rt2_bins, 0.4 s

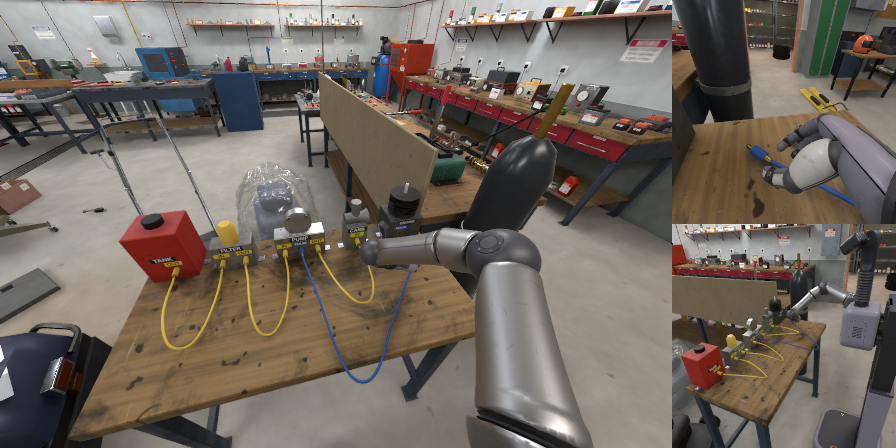R 559 -356 59, 57 -39 -73, -58 -81 -2, 14, tips 13 20 104, 13 58 105, 5 36 62, -8 34 55. Base. Camera 134 -21 614, 75 -17 -64, -22 -98 0

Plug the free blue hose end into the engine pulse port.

0 134 104 102 118 116 101 211 128 128 128 128 128 128 128 128 128 128 128 128 128 128 128
